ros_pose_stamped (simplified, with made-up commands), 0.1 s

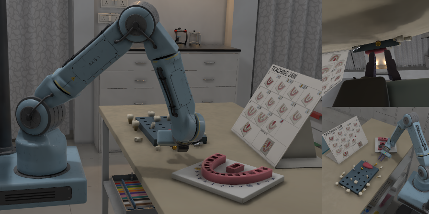R 492 -5 39, 15 83 -53, -98 18 0, 19. Base. Camera 41 -1372 494, 26 94 -23, 96 -26 3
pose: {position: {x: 0.4920, y: -0.0054, z: 0.0391}, orientation: {x: -0.562, y: 0.672, z: 0.309, w: 0.370}}
gripper: {position: 0.0194}
base: {forward: 0.0000, left: 0.0000, turn_left: 0.000}

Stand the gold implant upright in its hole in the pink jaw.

pose: {position: {x: 0.4931, y: -0.0035, z: 0.0381}, orientation: {x: -0.562, y: 0.672, z: 0.309, w: 0.371}}
base: {forward: 0.0000, left: -0.0001, turn_left: 0.000}
